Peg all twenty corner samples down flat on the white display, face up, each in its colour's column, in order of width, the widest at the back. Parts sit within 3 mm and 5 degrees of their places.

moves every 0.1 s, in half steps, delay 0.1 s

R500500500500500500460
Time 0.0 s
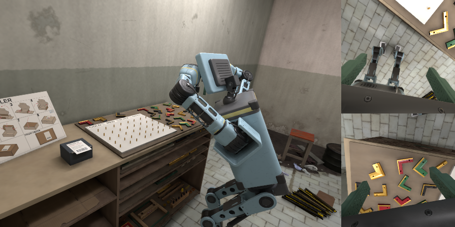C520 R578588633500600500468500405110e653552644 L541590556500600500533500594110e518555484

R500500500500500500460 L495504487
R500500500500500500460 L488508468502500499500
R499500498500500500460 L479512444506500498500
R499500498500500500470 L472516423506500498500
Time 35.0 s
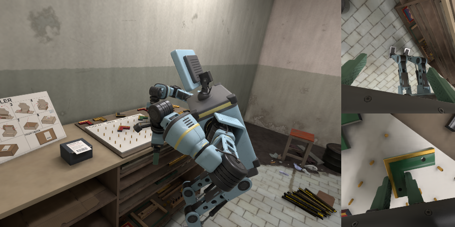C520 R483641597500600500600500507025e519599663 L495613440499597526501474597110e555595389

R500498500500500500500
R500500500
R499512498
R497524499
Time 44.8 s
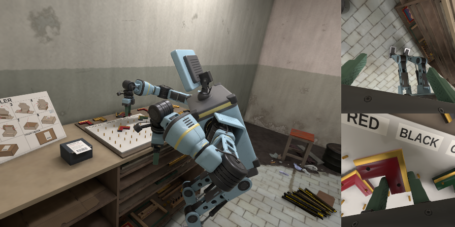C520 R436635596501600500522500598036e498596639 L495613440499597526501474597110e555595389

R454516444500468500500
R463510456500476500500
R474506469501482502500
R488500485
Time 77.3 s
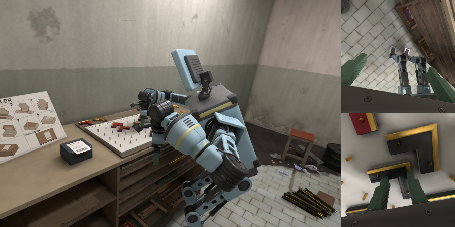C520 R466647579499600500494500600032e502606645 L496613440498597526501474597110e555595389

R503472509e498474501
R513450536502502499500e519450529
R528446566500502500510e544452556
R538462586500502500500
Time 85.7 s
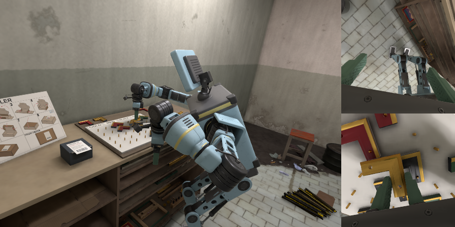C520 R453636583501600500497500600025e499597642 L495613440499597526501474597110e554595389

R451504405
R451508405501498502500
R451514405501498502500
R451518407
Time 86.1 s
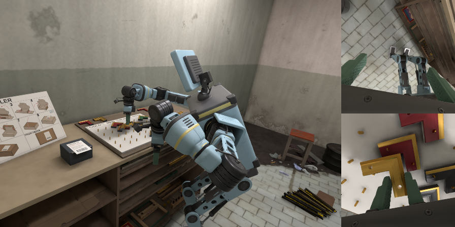C520 R441637560501600500496500600025e490596621 L495613440499597526501474597110e554595389

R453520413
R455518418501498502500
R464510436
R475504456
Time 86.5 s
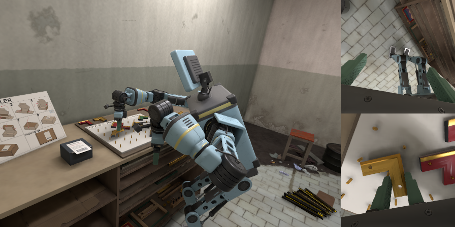C520 R432641541501600501495499600026e486596597 L495613440499597526501474597110e554595389

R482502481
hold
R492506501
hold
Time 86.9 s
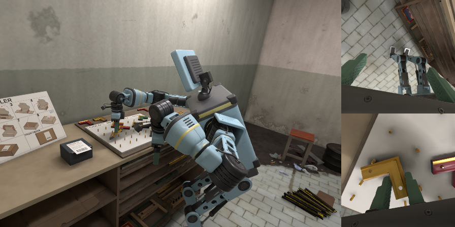C520 R430641537501600500494500600026e487595587 L496613440499597526501474597110e554595389

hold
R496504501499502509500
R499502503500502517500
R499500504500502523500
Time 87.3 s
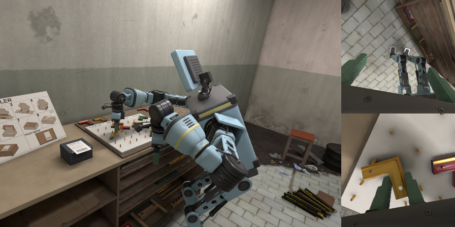C520 R430641537497600500494500600026e487595588 L496613440499597526501474597110e554595389

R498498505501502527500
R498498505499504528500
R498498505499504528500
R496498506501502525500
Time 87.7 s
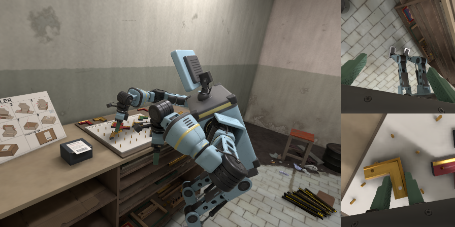C520 R430640537478598500495499600026e486595598 L495613440499597526501474597110e554595389

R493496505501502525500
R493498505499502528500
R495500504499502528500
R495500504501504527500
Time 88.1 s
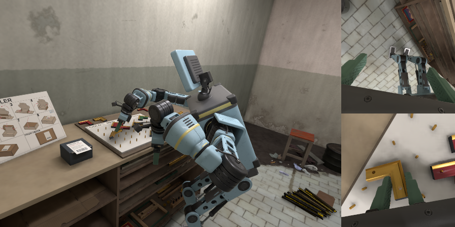C520 R430639537462592500496498600026e487595605 L495613440499597526501474597110e554595389

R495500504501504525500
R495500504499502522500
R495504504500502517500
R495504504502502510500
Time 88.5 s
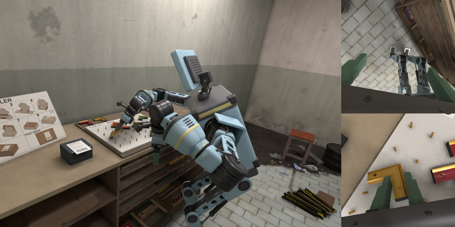C520 R430638537444583500498498600026e487595608 L495613440499597526501474597110e554595389

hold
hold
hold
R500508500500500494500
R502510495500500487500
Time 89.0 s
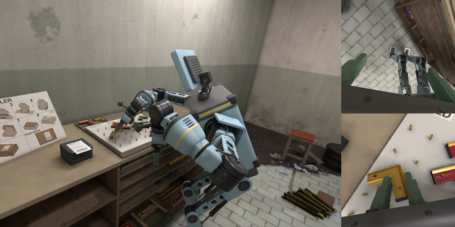C520 R429638537442582501498497600026e487595609 L495613440499597526501474597110e554595389

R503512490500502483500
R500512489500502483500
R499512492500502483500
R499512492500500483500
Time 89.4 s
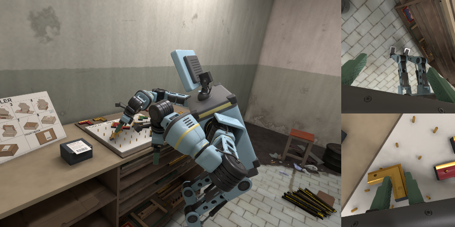C520 R430639535450587501498498600026e487595605 L495613440499597526501474597110e554595389

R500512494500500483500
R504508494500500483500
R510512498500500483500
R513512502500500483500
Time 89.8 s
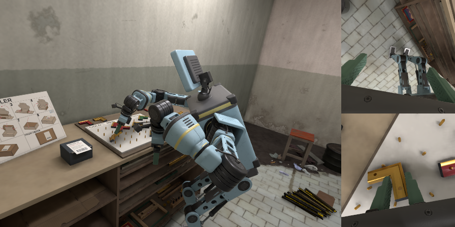C520 R430641533461592500498499600026e486596601 L495613440499597526501474597110e554595389

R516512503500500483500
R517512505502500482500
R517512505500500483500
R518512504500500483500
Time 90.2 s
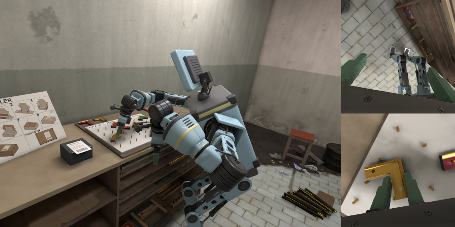C520 R434643533474597500498499600025e486597599 L495613440499597526501474597110e554595389

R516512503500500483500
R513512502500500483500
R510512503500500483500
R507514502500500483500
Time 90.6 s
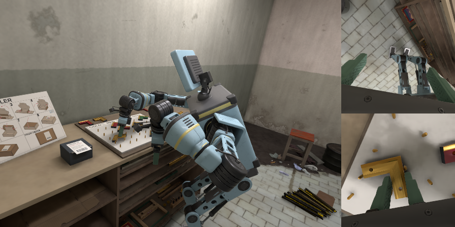C520 R437646533486599500498500600025e486599598 L495613440499597526501474597110e554595389

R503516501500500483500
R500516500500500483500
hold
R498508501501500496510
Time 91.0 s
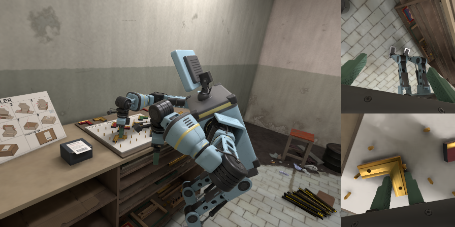C520 R438647534497600500498500600026e486600594 L495613440499597526501474597110e554595389

R498506501500500500508
hold
hold
hold
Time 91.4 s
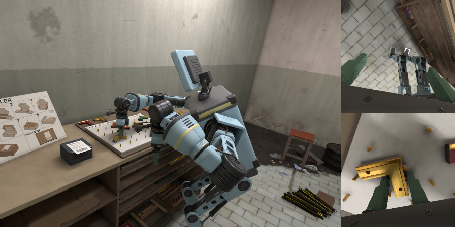C520 R438649534500600500498500600033e486600593 L495613440499597526501474597110e554595389

hold
R503508501
R504514501500500500467
R504512501
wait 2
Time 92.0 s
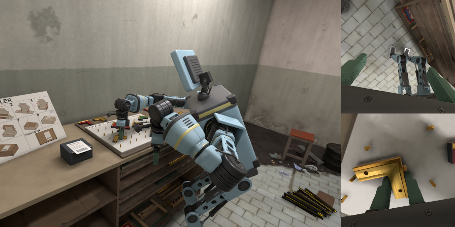C520 R438651534500600500498500600026e486601594 L495613440499597526501474597110e554595389

R500498500
R500480500
R496460499
R477454506500498500500
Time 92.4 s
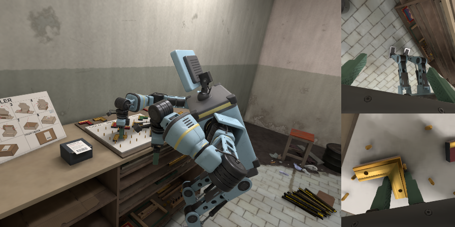C520 R439649534500600500498500600025e486601594 L495613440499597526501474597110e554595389

R461462516500496500500
R457478518500496500500
R465496515500496500500
R479502508
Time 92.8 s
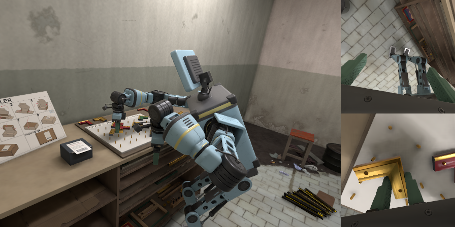C520 R431641537500600500495500600025e487596590 L495613440499597526501474597110e554595389

hold
hold
hold
R498514501
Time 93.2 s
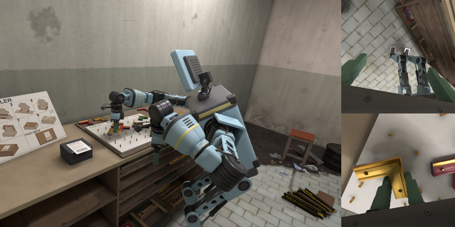C520 R429642537500600500494500600025e487595588 L495613440499597526501474597110e554595389

R497528499
R497528499
R500520500
R500518500
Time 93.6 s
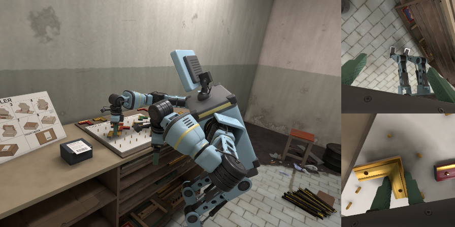C520 R429646537500600500494500600025e487598587 L495613440499597526501474597110e554595389

R500518500
R500526500502500499500
R498530501502500499510
R498524501502500499507
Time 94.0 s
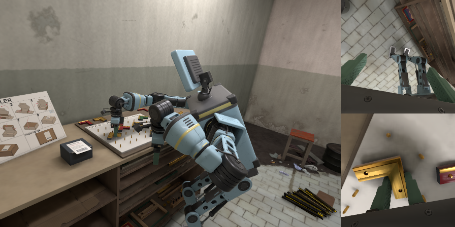C520 R429649537500600500494500600025e487599588 L496613440499597526501474597110e554595389

hold
hold
R500502500
R500474500
R497448499500500500500
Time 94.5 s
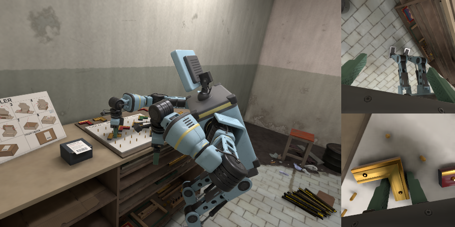C520 R429651537500600500494500600032e487600587 L495613440499597526501474597110e554595389

R487456488
R477488478
R483516483
R492528495
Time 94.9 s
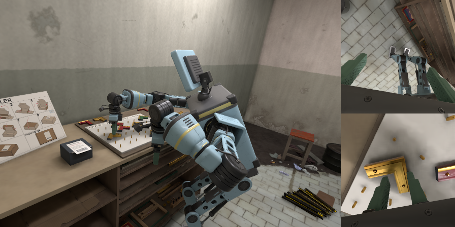C520 R426644535501600500494500600032e488596579 L495613440499597526501474597110e554595389

R499534503
R501534502503500501500
R499532503
hold
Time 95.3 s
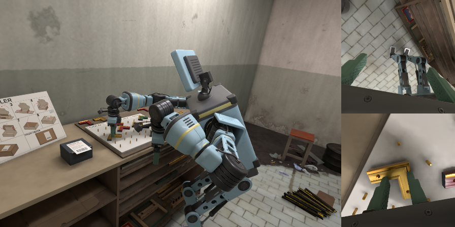C520 R425647534499600500494500600032e489597577 L496613440498597526501474597110e554595389

hold
hold
R499502503
R500474506502502499500
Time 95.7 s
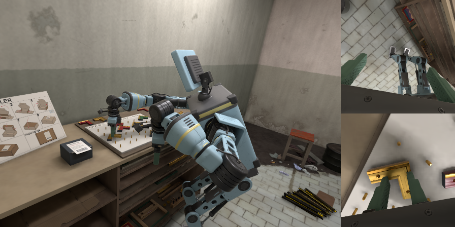C520 R425647534499600500494500600032e489597577 L496613440498597526501474597110e554595389

R511456526502508499500
R524454549502514499500
R530464564500518500520
R537476578500524500500
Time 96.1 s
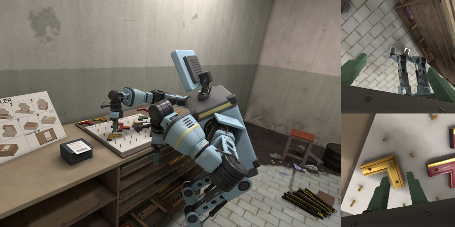C520 R428639541500600502501498600032e487594587 L495613440499597526501474597110e554595389

R541486589500528500500
R544494597499528498500
R546498596499528498500
R546500596499528498500
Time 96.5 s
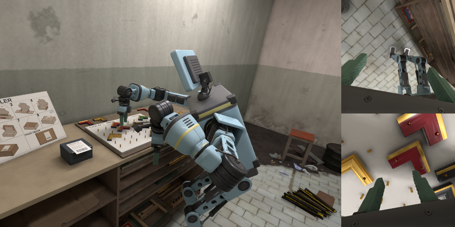C520 R436637558500600501519499598052e488595613 L495613440499597526501474597110e554595389

R546500596500530500500
R546500596500530500500e542502598
R546500596499528498500e549498593
R544500597499528498500e553502587
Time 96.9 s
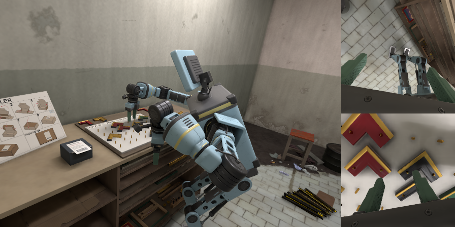C520 R447637581499600501542499591052e496597635 L495613440499597526501474597110e554595389

R544500597499530498500
R545502594499528498500
R545500594500528500500
R543500595502528499500
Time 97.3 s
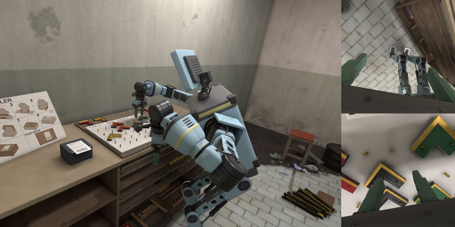C520 R457637602500600500560500580052e508597653 L495613440499597526501474597110e555595389

R544498597502528499500
R545500594500528500500
R545500594500528500500
R543500595499528498500
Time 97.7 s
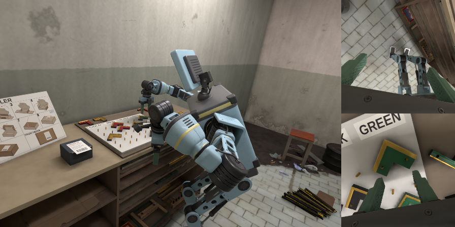C520 R467636622499600501576500565052e524599667 L495613440499597526501474597110e555595389

R543500595499528498500
R543500595500528500500
R545500594500528500500
R545504594500528500500
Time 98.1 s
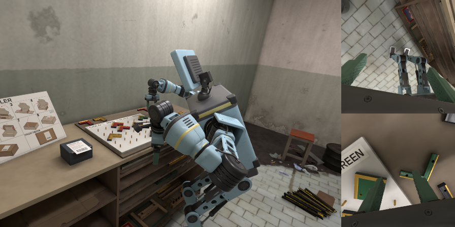C520 R476636643500600500588500547052e542599676 L495613440499597526501474597110e555595389

R542510593500528500500
R542516593502528499500
R542518593502528499500
R540516587500526500500
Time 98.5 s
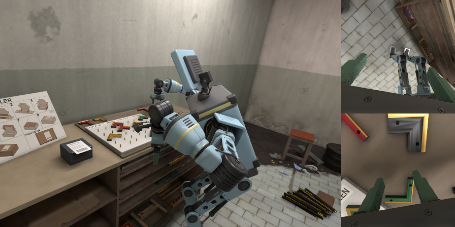C520 R486639663500600500596500528052e558599680 L495613440499597526501474597110e555595389

R537514578500524500500
R528508560500518500500
R516504537500512500500
R508500516
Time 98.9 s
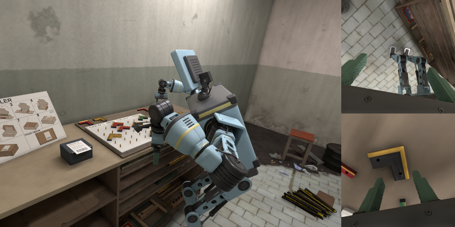C520 R493641678500600500599500513052e569598681 L495613440499597526501474597110e555595389

hold
R500500500
hold
R499506496
R500520487
